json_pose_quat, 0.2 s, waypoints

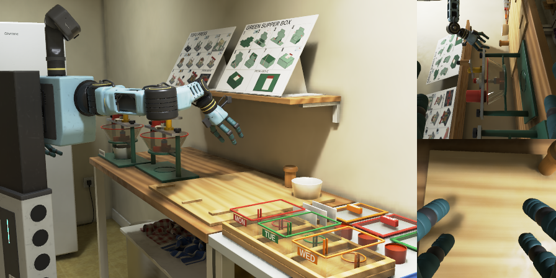R 469 -445 186, 56 -23 -80, -33 -94 4, 64, tips 19 -40 131, 19 40 131, -19 40 131, -19 -40 131. L 164 235 155, 21 -98 3, 3 -3 -100, 112, tips 19 66 131, 19 -66 131, -19 -66 131, -19 66 131. Base. Camera -824 -1454 448, 75 65 -16, 65 -76 -1
{"right": {"position": [0.469, -0.445, 0.186], "rotation": [0.074, 0.936, -0.151, 0.310], "gripper": 0.064, "thumb": [0.019, -0.040, 0.131], "index": [0.019, 0.040, 0.131], "middle": [-0.019, 0.040, 0.131], "ring": [-0.019, -0.040, 0.131]}, "left": {"position": [0.164, 0.235, 0.155], "rotation": [0.085, -0.065, 0.692, -0.713], "gripper": 0.112, "thumb": [0.019, 0.066, 0.131], "index": [0.019, -0.066, 0.131], "middle": [-0.019, -0.066, 0.131], "ring": [-0.019, 0.066, 0.131]}, "base": [0.000, 0.000, 0.000]}

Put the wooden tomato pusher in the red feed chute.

{"right": {"position": [0.478, -0.506, 0.163], "rotation": [0.090, 0.912, -0.209, 0.340]}, "left": {"position": [0.163, 0.235, 0.155], "rotation": [0.085, -0.065, 0.693, -0.713]}, "base": [0.000, 0.000, 0.001]}
